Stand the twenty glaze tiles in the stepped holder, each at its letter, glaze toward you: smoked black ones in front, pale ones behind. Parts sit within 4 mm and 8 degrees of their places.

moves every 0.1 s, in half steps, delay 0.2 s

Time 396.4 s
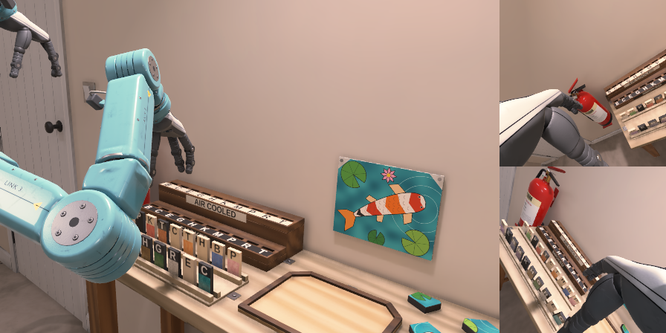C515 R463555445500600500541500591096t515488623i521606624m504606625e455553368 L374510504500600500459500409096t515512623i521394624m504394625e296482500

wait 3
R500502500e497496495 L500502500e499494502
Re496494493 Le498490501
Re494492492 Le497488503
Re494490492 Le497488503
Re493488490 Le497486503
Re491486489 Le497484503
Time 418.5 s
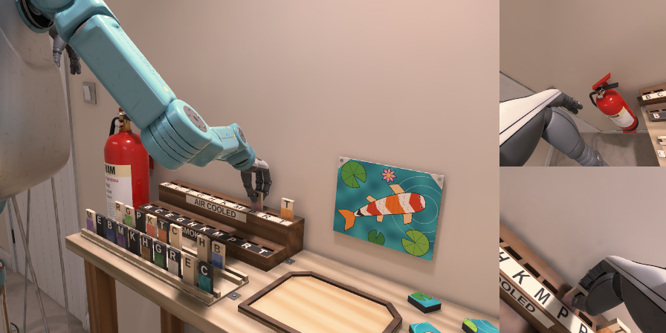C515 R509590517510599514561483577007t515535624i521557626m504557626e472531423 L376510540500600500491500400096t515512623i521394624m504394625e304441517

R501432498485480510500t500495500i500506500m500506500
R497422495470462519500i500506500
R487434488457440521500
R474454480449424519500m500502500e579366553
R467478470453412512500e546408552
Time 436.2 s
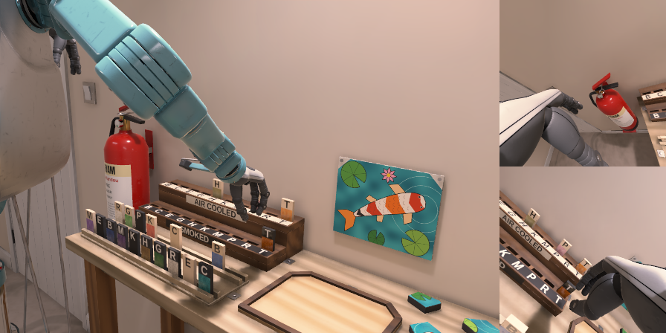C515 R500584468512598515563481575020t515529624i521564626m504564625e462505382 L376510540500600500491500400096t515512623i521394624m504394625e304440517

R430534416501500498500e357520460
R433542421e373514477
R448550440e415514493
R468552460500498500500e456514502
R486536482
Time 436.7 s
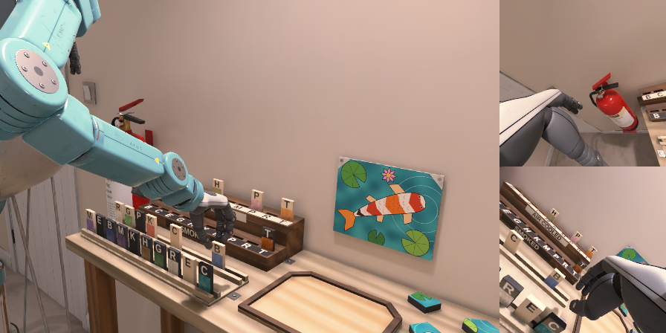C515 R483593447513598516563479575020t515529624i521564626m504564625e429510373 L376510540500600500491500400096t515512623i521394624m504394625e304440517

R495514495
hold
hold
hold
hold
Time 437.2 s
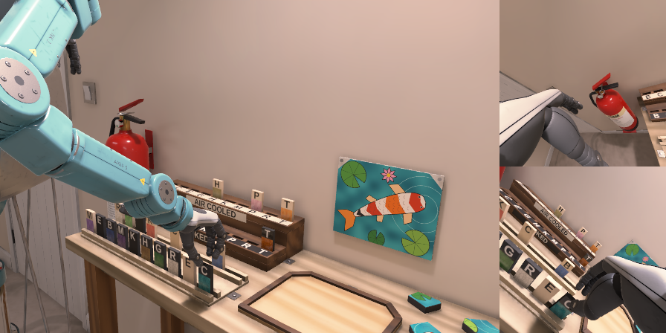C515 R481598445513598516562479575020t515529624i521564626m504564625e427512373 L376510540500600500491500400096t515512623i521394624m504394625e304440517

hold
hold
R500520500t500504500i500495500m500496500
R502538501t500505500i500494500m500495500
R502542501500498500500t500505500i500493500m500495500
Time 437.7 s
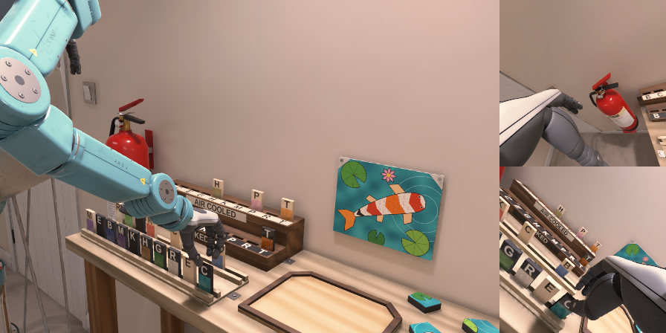C515 R481599445513598516562479575018t515530624i521563626m504563625e427513374 L376510540500600500491500400096t515512623i521394624m504394625e304440517

R500534500t500505500i500493500m500495500
R500520500t500505500i500493500m500495500
Rt499500500i500497499m500495500
Rt500503499i500495498m500499499
Rt501511496i499492496m500498498
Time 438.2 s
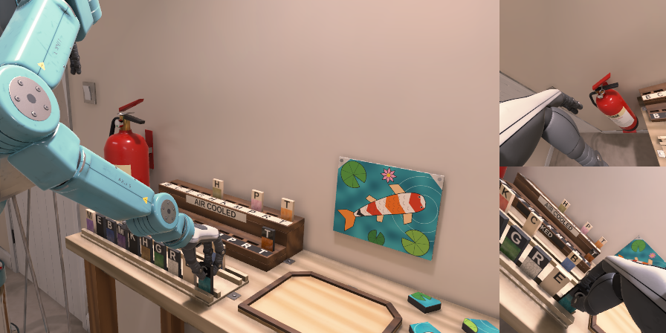C515 R482606445513598516562479576006t515535625i521556627m504557626e428517376 L376510540500600500491500400096t515512623i521394624m504394625e304441517

Rt502518494i499489496m500497498
R500496500t502519493i499487495m500495497
R500476500
R500454500i498487495
R501442502t502517494m501495498
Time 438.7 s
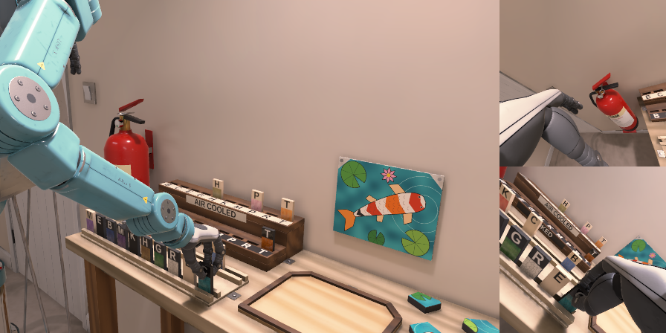C515 R481605445513598516562480576004t515536624i522554626m504556625e428516376 L376510540500600500491500400096t515512623i521394624m504394625e304441517

R505440505e490472485
R506440508e471486492
R505438518e465500499
R508432544500500500500
R507438571
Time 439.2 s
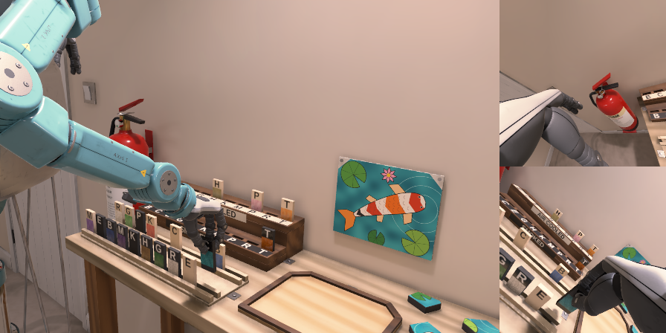C515 R483589447513598516562480576004t515536624i521554626m504556625e423510372 L376510540500600500491500400096t515512623i521394624m504394625e304440517

R499462593
R485488606
R473500611e497584570
R464504608e515566564
R460504605498500499500e529554560
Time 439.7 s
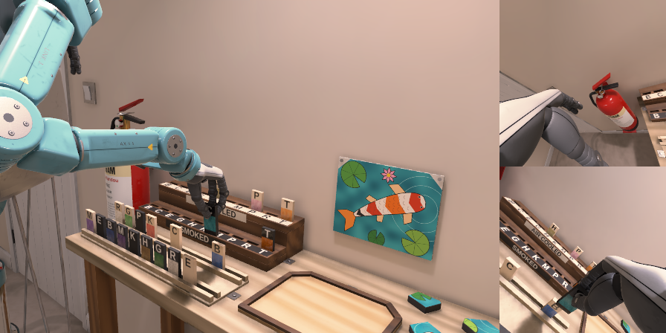C515 R480581471513598516562480576004t515536624i521554626m504556625e421528385 L376510540500600500491500400096t515512623i521394624m504394625e304441517

R456502604e535550562
R452502603499500502500e538544565
R451504602e543540570
R449504600e547536576
R447504599e548534580
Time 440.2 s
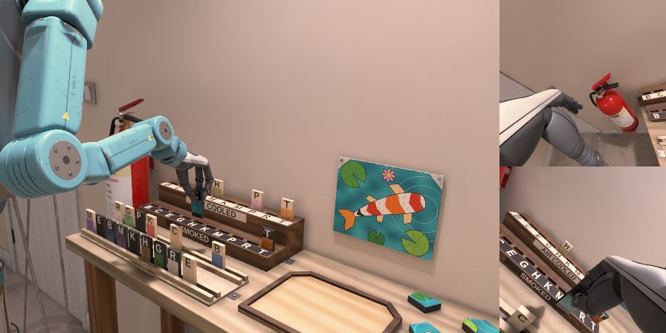C515 R469582498512598515562481576004t515536624i521554626m504556625e429541402 L376510540500600500491500400096t515512623i521394624m504394625e304440517

R445504599e548528588
R446504597e534524595
R444504596499500502500e514522599
R441504598499500502500e502518604
R440504597e496510605
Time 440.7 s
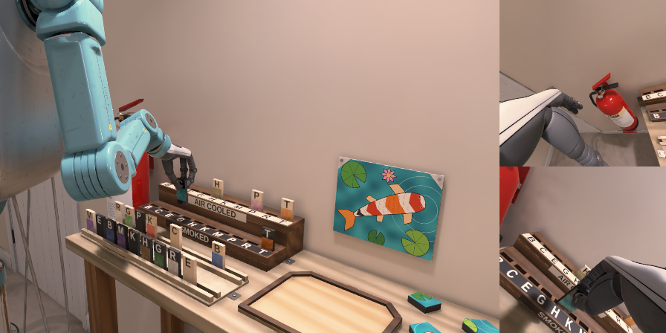C515 R455583524512598514563481576004t515536624i521554626m504556625e438548426 L376510540500600500491500400096t515512623i521394624m504394625e304440517

R441510593e495504600
R443528586e501496594
R453546570499500502500e503492578
R474558542e509490550
R486556519e508494523
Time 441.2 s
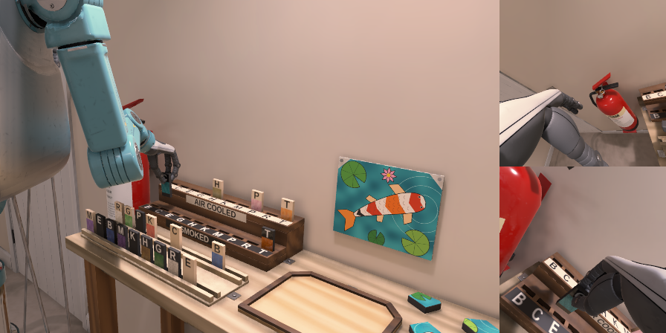C515 R440589547512598513563482576004t515536624i521554626m504556625e438549451 L376510540500600500491500400096t515512623i521394624m504394625e304440517

R497532503
R500510500
hold
Rt503518493
hold
R501504498502502501500
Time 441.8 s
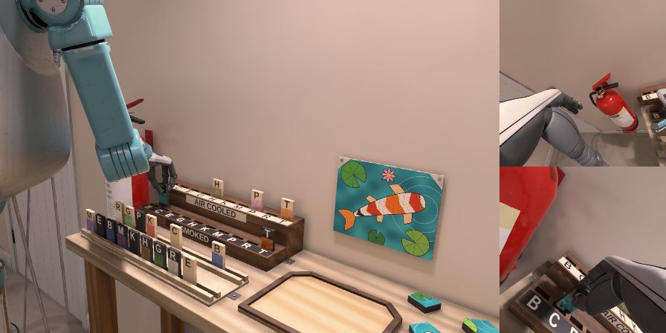C515 R438596550512598514563482576004t515536624i521554626m504556625e439548454 L376510540500600500491500400096t515512623i521394624m504394625e304440517

R500508500502506501500
R500510500502508501500
R500510500502506501500
R500512500
R500512500e505498504
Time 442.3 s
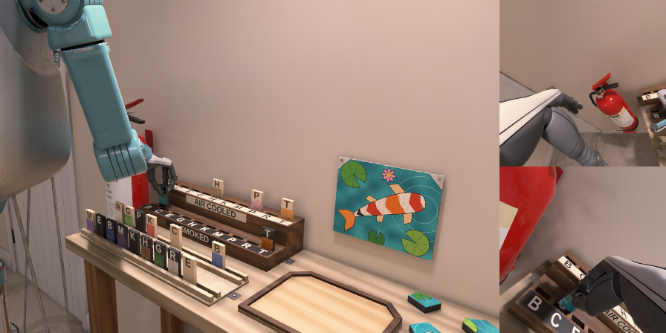C515 R438598550512598514565482573004t515536624i521554626m504556625e437548454 L376510540500600500491500400096t515512623i521394624m504394625e304440517

R500512500e509498505
R500512500e507498504
R500512500e503498503
R500512500e503498503
R500512500e503498503
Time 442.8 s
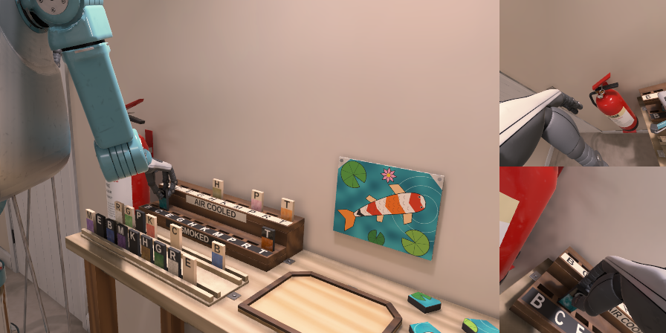C515 R438601550512598515566481573004t515536624i521554626m504556625e438548455 L376510540500600500491500400096t515512623i521394624m504394625e304440517

R500510500e503500503
R500506500e503500503
hold
hold
R499502498t502510497i500493497m500497499
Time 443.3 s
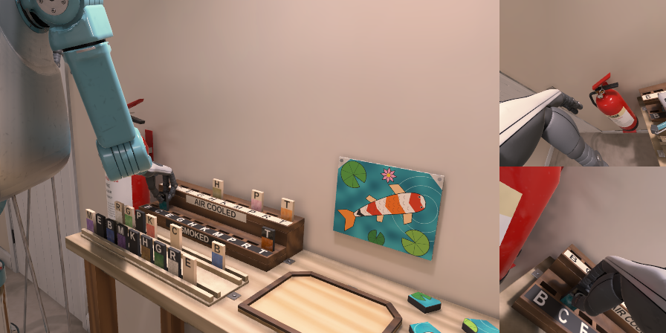C515 R438604550512598515566481572004t515536624i521554626m504556625e439548456 L376510540500600500491500400096t515512623i521394624m504394625e304441517

Rt500501500i500499500m500499500
Rt500499500i500501500m500501500
R498498499t500499500i499501500m500502500
R500482500t500498500i500502500m500502500
R500462500t500498500i500502500m500503500
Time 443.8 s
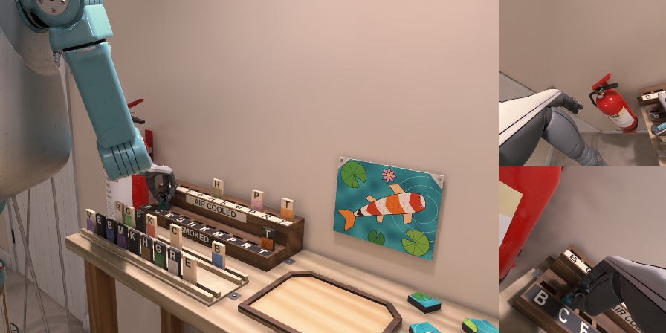C515 R438604550512598515566481573007t515535625i521556626m504557625e439548456 L376510540500600500491500400096t515512623i521394624m504394625e304441517

R497438495t500494500i500509499m500506500
R491426487501500498500t500496500i500507499
R475434470501498498500
R460456451
R447486437501496498500e492508454
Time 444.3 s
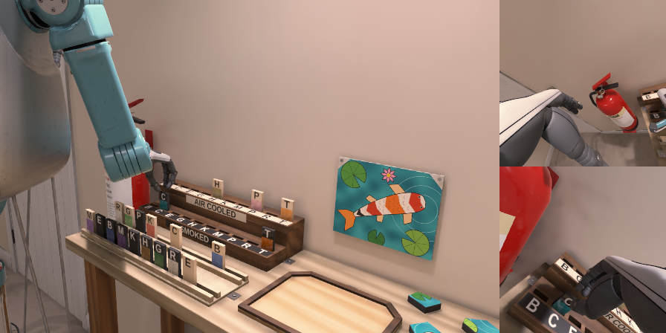C515 R437590548512598515566480573019t515529625i521564625m504564625e440548452 L376510540500600500491500400096t515512623i521394624m504394625e304441517

R441508429e487506449
R441528429499496498500
R446540435
R463550454
R480548476500498500500
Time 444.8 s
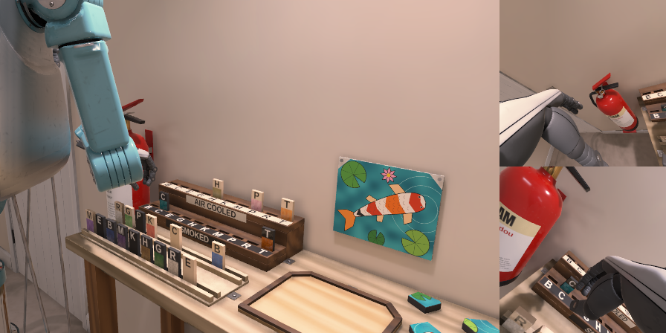C515 R423590531513598516563480575019t515529624i521564625m504564625e436550439 L376510540500600500491500400096t515512623i521394624m504394625e304440517

R492530492
R497512497
hold
hold
hold
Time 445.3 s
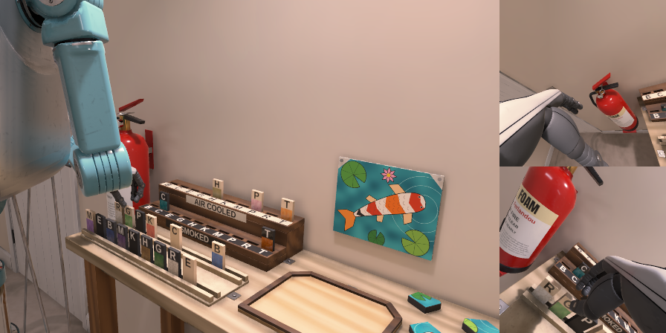C515 R419598526513598516562479575020t515529624i521564625m504564625e434550436 L376510540500600500491500400096t515512623i521394624m504394625e304440517

R502518501t500506500i500495500m500495500
R502538501
R499542502t500506500i500495500m500495500
R499534502t500505500i500495500m500495500
R500520500t500505500i500495500m500495500
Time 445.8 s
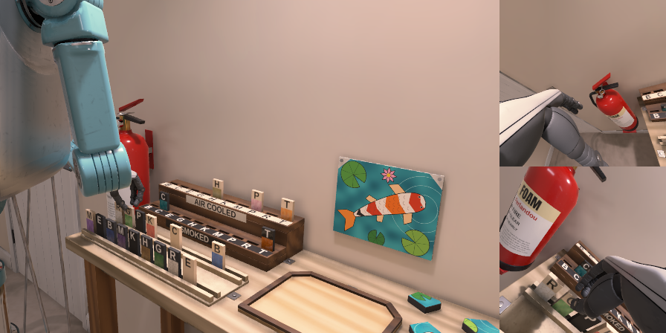C515 R419603526513598516563480575010t515534625i521560625m504560625e434550437 L376510540500600500491500400096t515512623i521394624m504394625e304440517

Rt500500499i500494500m500497500
Rt501506498i500496499m500498499
Rt502513495i499493496m500497497
Rt502519493i499491495m500495497
R500496500
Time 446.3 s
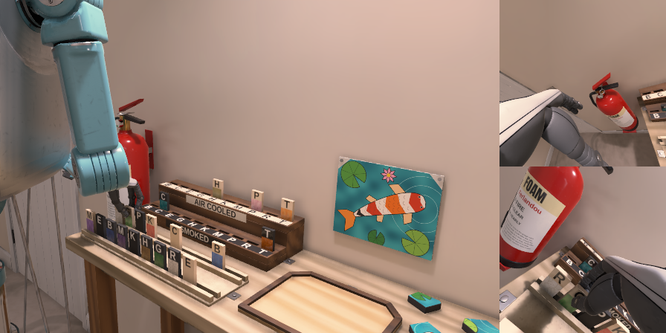C515 R419606526513598516562480575005t515536624i521556626m504557626e433550437 L376510540500600500491500400096t515512623i521394624m504394625e304440517

R500474500t502516494i500490496e510500501
R502448501
R507420504
R515402506
R535412516
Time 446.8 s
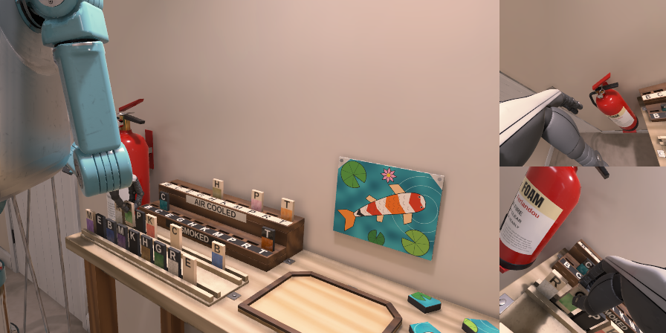C515 R419599526513598516563480575004t515538624i522556625m504557625e435550437 L376510540500600500491500400096t515512623i521394624m504394625e304441517

R559434527
R583458538498500499500e553488527
R596472543e560482529
R602478545e560480529
R602480545499500502500
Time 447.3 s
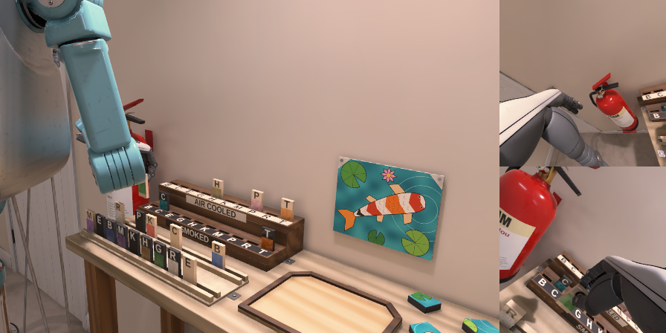C515 R433581533513598515562480576004t515538624i522556625m504557625e446548442 L376510540500600500491500400096t515512623i521394624m504394625e304440517

R601480547
R601480547
R596488541
R585500536498500499500
R558524524
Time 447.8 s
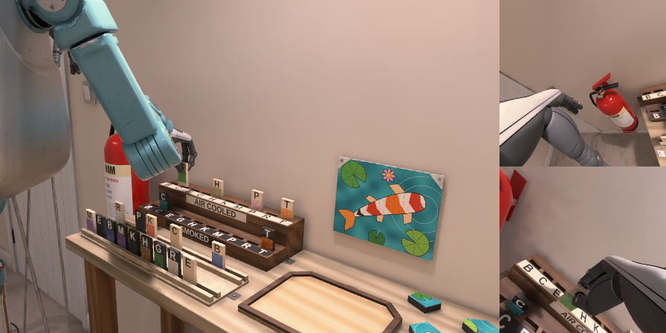C515 R457577544512598514562481576004t515538624i522556625m504557625e456543448 L376510540500600500491500400096t515512623i521394624m504394625e304441517

R530542512
R509536505
hold
hold
hold
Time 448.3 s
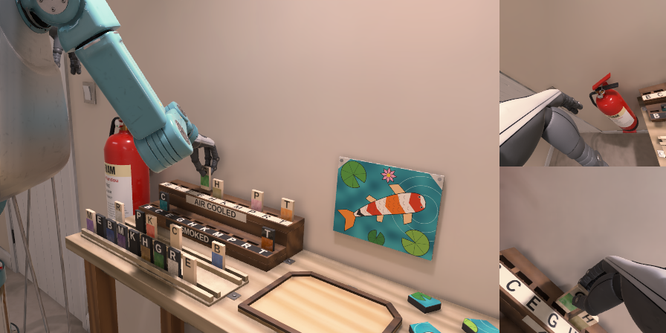C515 R471583549512598513562482576004t515538624i522556625m504557625e460541451 L376510540500600500491500400096t515512623i521394624m504394625e304441517

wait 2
R498504499
R498510499499502498500
R498512499
R500512500499502498500
R500512500e501498502
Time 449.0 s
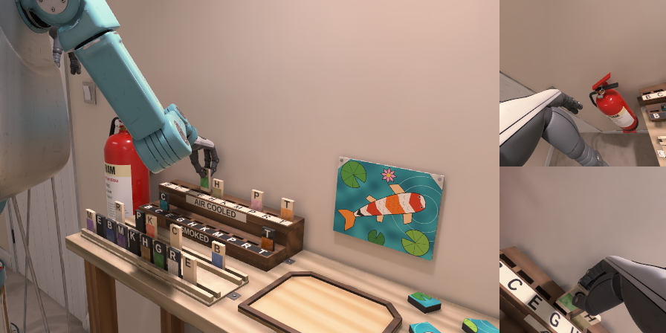C515 R470584549513598513563482576004t515538624i522556625m504557625e459541451 L376510540500600500491500400096t515512623i521394624m504394625e304441517

R500510500
R500510500
R500512500
R500512500
R500512500
